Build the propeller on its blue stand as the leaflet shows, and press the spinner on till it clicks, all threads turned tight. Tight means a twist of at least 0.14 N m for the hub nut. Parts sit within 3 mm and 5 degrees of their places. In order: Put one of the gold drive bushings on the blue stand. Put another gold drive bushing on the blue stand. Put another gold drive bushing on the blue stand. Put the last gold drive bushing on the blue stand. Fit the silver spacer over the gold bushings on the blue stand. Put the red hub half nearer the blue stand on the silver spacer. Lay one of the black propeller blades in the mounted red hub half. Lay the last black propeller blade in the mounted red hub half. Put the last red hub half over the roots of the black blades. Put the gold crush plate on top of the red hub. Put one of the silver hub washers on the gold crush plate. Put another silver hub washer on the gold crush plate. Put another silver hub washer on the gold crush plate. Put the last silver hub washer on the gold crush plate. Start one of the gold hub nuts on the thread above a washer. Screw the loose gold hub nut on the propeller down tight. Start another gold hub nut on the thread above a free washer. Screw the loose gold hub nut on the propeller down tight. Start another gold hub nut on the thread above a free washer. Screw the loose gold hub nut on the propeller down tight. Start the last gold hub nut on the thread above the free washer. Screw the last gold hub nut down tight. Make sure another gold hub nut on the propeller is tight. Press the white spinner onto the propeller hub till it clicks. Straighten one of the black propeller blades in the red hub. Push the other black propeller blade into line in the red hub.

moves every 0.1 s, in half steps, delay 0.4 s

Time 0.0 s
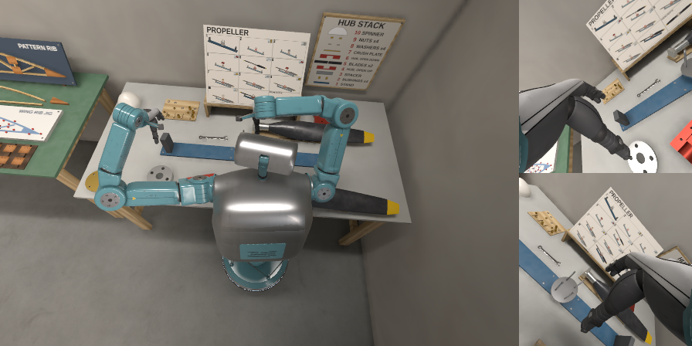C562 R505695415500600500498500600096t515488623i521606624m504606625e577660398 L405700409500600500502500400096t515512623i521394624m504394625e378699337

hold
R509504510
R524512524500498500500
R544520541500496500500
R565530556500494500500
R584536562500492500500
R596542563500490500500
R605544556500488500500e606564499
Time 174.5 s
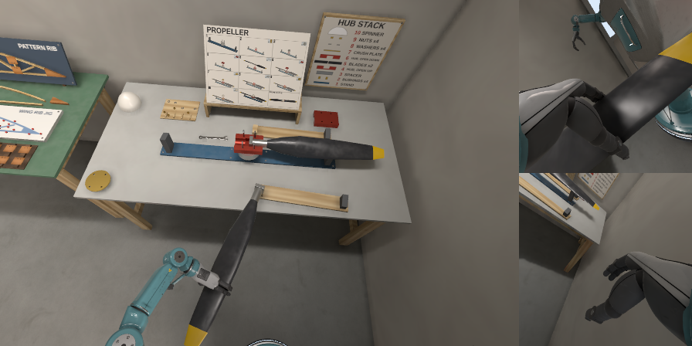C562 R663716198500600500538500592074t515502625i521591626m504591625e654693108 L465768266524595478409530530096t514511623i522398625m504402626e413705225

hold
L502496501 B501500501
L504496501 B501500502
L504496501500502500500 B502499504
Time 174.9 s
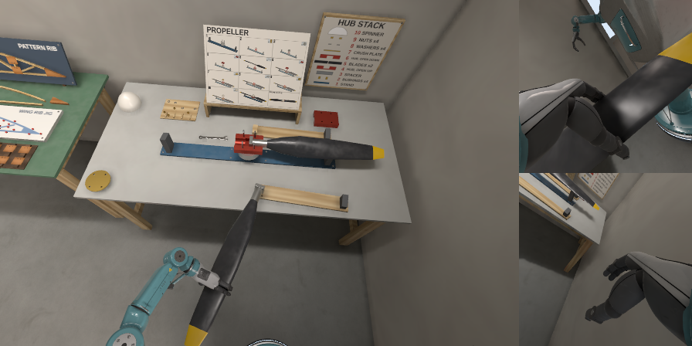C562 R663716198500600500538500592074t515502625i521591626m504591625e654693108 L465768266524594477409530530096t514511623i521398625m504402626e414705225

L506494500t502458502m500514500 B502499505
L508494500500502500500 B503499505
L508496500502502499500 B503500506
L508496500502504499500 B504499508
L508496500 B504499509
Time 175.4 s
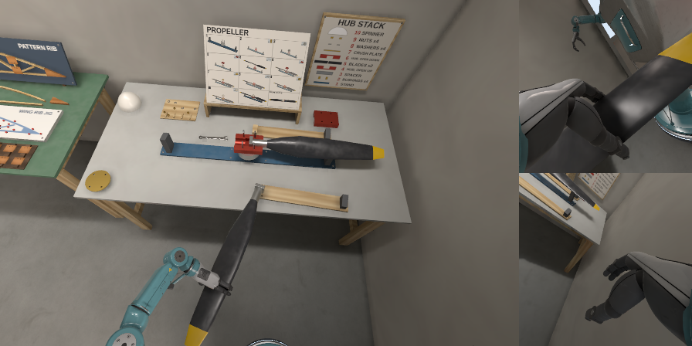C562 R663716199500600500538500592074t515502625i521591626m504591625e655693109 L465768266524594477409530530096t514511623i522398625m504402626e414705225

L513496500500504500500 B505499509
L515494500500504500500 B505499510
L513494500499504498500 B506498512
L515496500499504498500 B506498513
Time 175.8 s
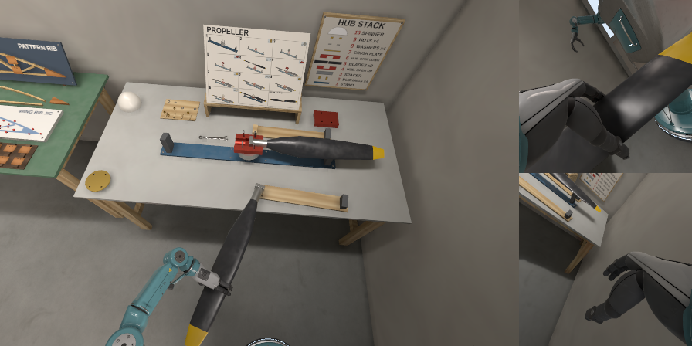C562 R663716204500600500536500593074t515502625i521591626m504591625e656693113 L465768266524595478409530530096t514511623i522398625m504402626e413705225

L516496499500504500500 B506498513
L516496499500506500500 B507499514
L516496499502506499500 B508498515
L518496499502506499500 B508498516
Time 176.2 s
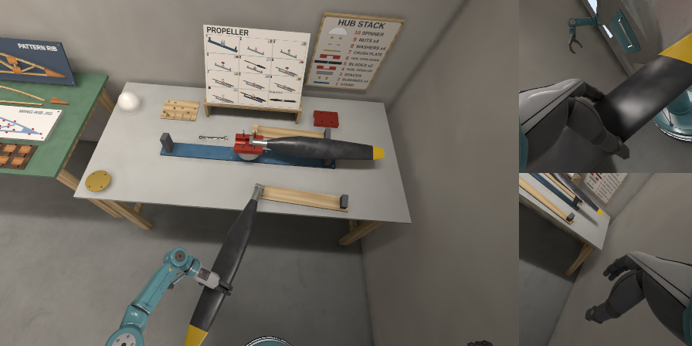C562 R662716210500600500533500594074t515502625i521591626m504591625e659693119 L465768266524594477409530530096t514511623i522398625m504402626e413705225

L520494498500506500500 B508498517
L520494498500506500500 B509498517
L521496500500506500500 B509498518
L523496499500508500500 B509498519
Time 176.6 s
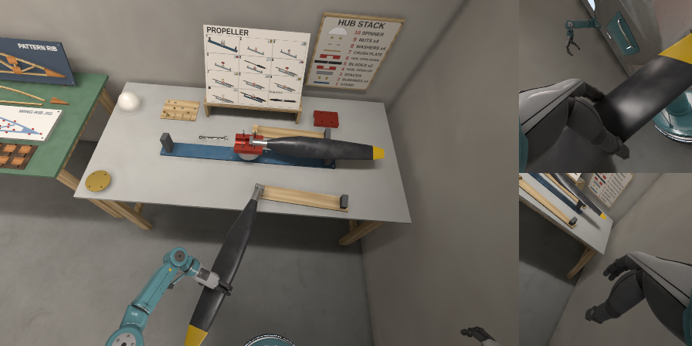C562 R661716218500600500529500596074t515502625i521591626m504591625e661693128 L465768266524594477409530530096t514511623i522398625m504402626e413705226

L523496499502508499500t503458503i499524504 B510497520
L525496499502508499500 B510497520
L525496499500508500500 B510498521
L525494499499508498500 B511498521
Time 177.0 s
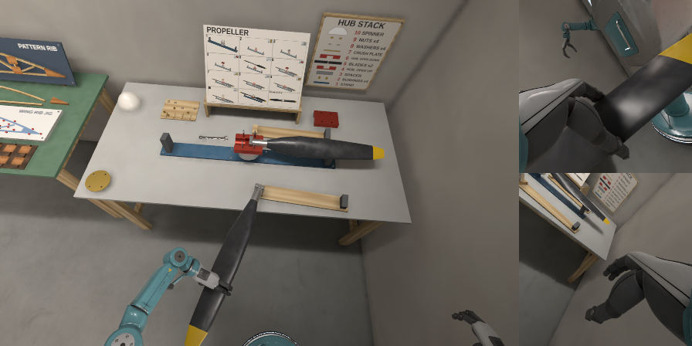C562 R659716228500600500524500597074t515502625i521591626m504591625e664693139 L465768266524594477409530529096t514511623i522398625m504402626e413705225

L525494499499508498500 B511497522
L527496498500508500500e512494517 B511497522
L529496498500508500500e512492517 B511497523
L527494498500508500500e511494515 B511497523
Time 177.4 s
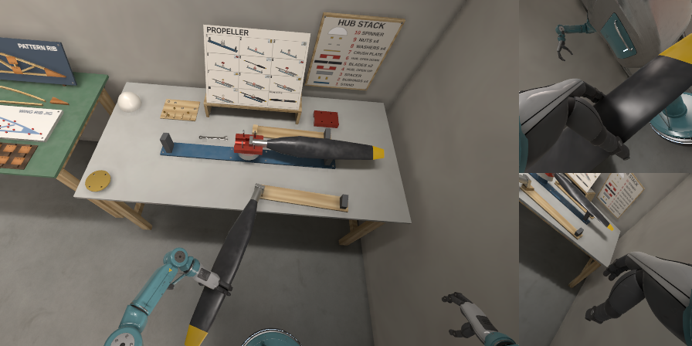C562 R655716242500600500517500598074t515502625i521591626m504591625e666694152 L465768266524595477409530530096t514512623i521399626m504403626e412705225

L527494498500508500500e511496515 B512497523
L529496498502508499500t504457503m500512500 B512497524
L529496500502510499500 B512497524
L527496498500510500500 B512498524
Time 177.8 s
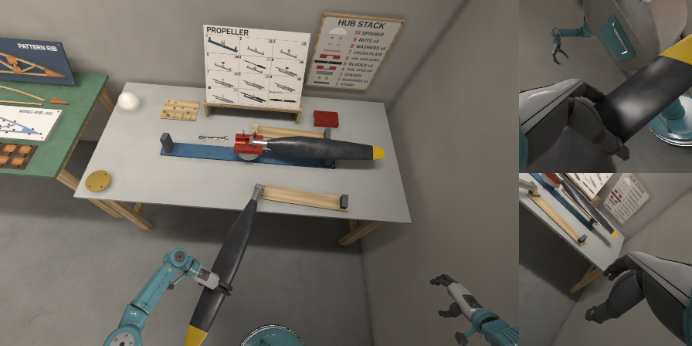C562 R651716255500600500511500599074t515502625i521591626m504591625e668694166 L465768266524594477409530529096t514512623i521399626m504403626e412704226

L529496498500508500500 B512498524
L529496498500508500500 B512497524
L529494498500510500500 B512497525
L529494500500510500500 B512497525
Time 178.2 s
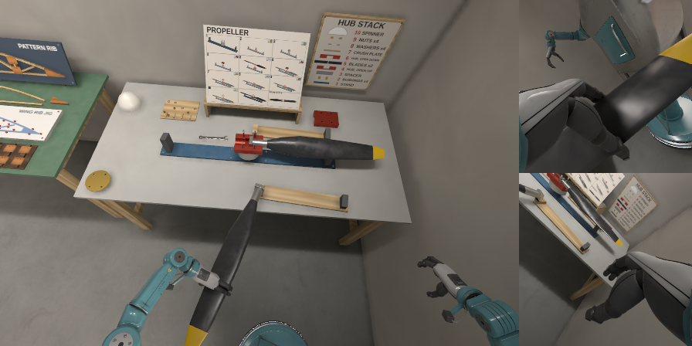C562 R645716269500600500503500600074t515502625i521591626m504591625e669694181 L465768266524594477409530530096t514512623i521399626m504403626e412704226

L529496498499508498500 B512497524
L529496498502508499500t505457502i499523503 B512497524
L529496500502508499500 B512497524
L529496500500508500500 B512497524
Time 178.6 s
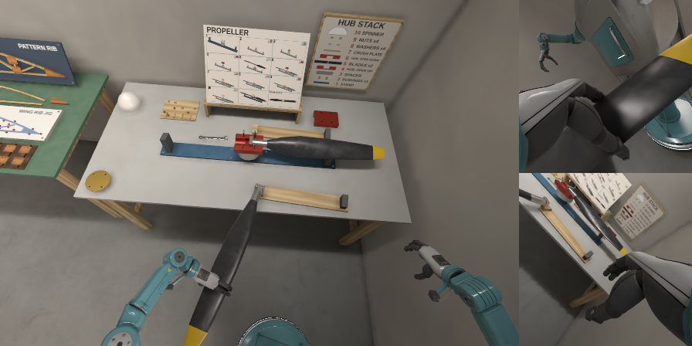C562 R638716282500600500496500600074t515502625i521591626m504591625e668694197 L465768265524594477409530530096t514512623i521399626m504403626e411704226

L529496498500508500500 B512497524
L527494498500508500500t504458502m499515500 B512497524
L527494498500508500500 B512497523
L527496498500508500500 B512497523
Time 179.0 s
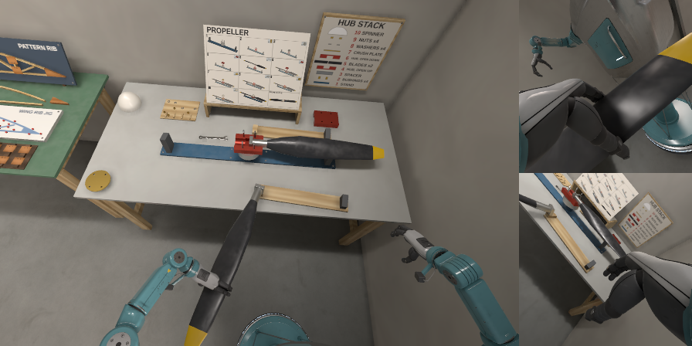C562 R630716295500600500488500599074t515502625i521591626m504591625e666694212 L465768265524594478409530529096t515511623i521398626m504402626e410704226

L527496498500508500500 B511497522
L525496499500508500500 B511498522
L525496499500508500500 B511498522
L523496499500506500500 B510497521
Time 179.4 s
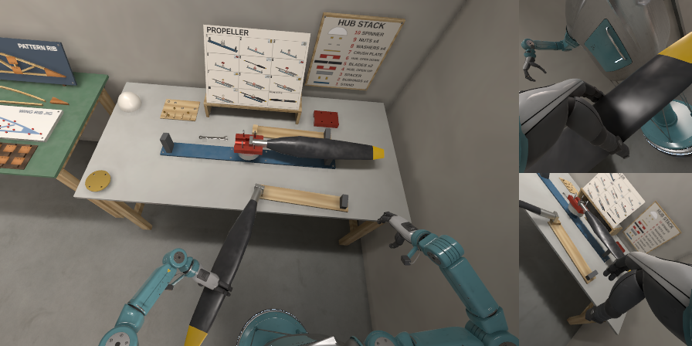C562 R621716307500600500481500598074t515502625i521591626m504591625e664694227 L465768265524594478409530529096t515510623i521398625m504402626e410704226

L525496499500506500500 B510497520
L524494497500506500500 B510498520
L523496499498506501500e512496517 B510498519
L521496500498506501500e512494517 B509498518
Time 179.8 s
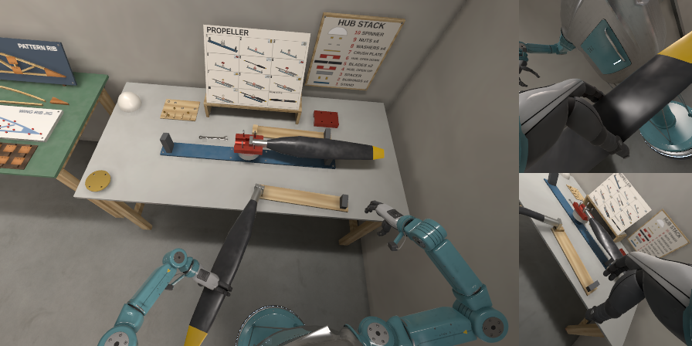C562 R612716318500600500474500597074t515502625i521591626m504591625e660694241 L465768265524595478409530530096t515510623i521398625m503402626e409704226

L521496500500506500500e511494515 B509498518
L520496498500504500500 B508498517
L518496499500504500500 B508498516
L518496499500504500500 B508498516
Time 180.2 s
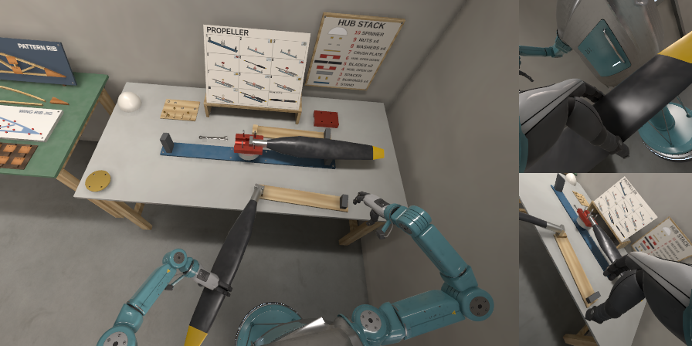C562 R603716327500600500468500595074t515502625i521591626m504591625e656694253 L465768265524594477409530530096t514510623i521398625m503402626e409704226

L516494499500504500500 B507498515
L515496500500504500500 B507498514
L514496498500504500500 B506498513
L515496500 B506498512
